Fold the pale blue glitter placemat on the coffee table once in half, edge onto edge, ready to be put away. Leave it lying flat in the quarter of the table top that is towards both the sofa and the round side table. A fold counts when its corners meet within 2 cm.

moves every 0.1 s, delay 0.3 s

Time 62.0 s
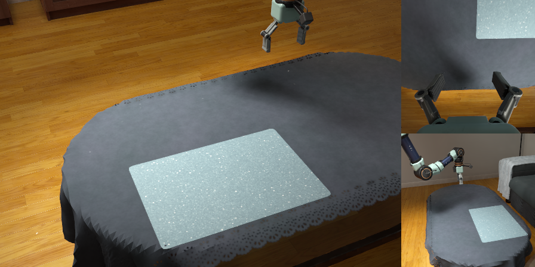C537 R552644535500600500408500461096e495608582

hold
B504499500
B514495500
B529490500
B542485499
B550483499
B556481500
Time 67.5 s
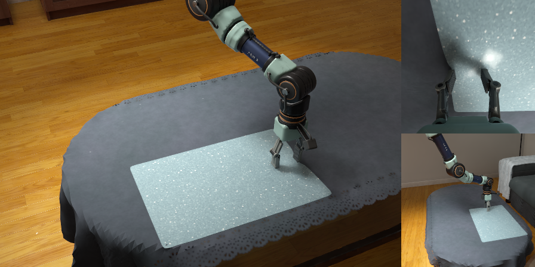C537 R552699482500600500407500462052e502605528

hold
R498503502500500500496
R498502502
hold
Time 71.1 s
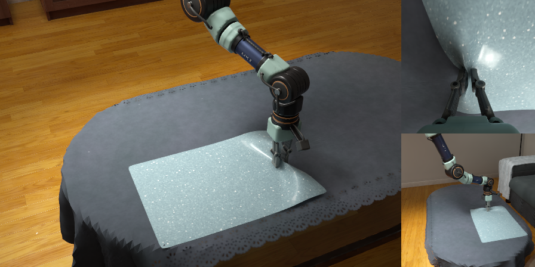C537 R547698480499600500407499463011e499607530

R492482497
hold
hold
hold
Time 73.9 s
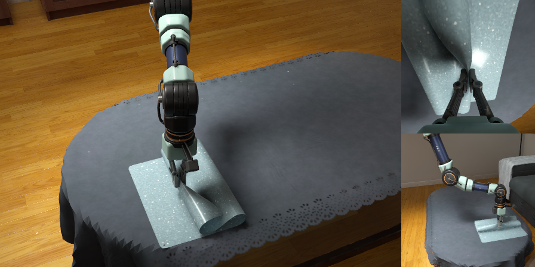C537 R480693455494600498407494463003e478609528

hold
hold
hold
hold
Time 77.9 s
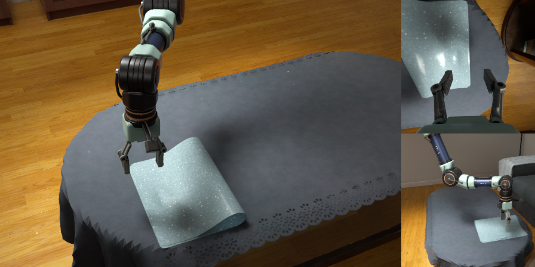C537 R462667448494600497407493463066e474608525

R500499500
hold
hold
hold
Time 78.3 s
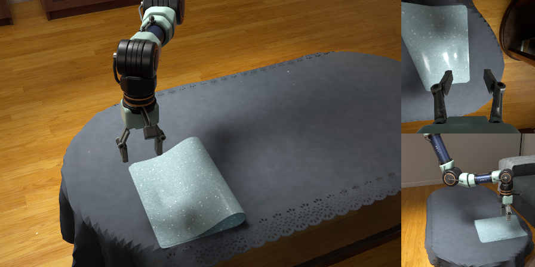C537 R462663448494600498407493463066e474608525

hold
hold
hold
hold
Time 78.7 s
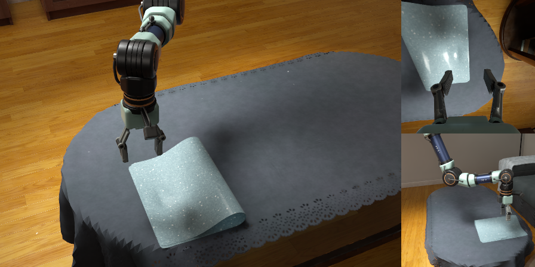C537 R462663448494600498407493463066e474608525

hold
hold
hold
hold
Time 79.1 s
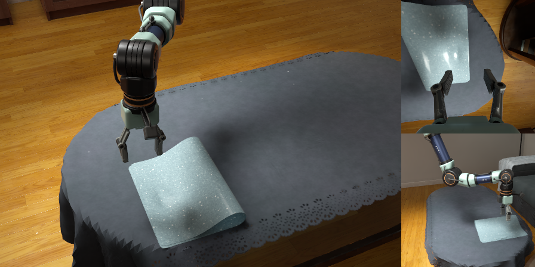C537 R462663448494600498407493463066e474608525

hold
hold
hold
hold
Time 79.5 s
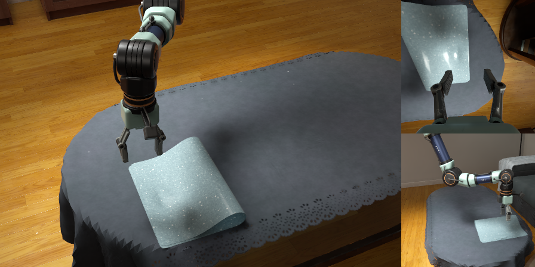C537 R462663448494600498407493463066e474608525

hold
hold
hold
hold
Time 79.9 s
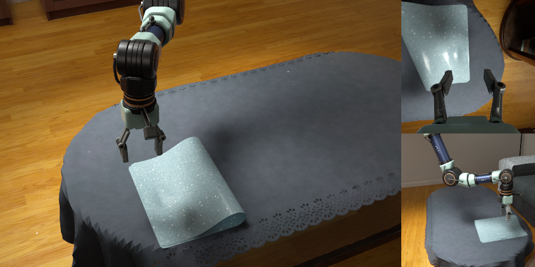C537 R462663448494600498407493463066e474608525

done
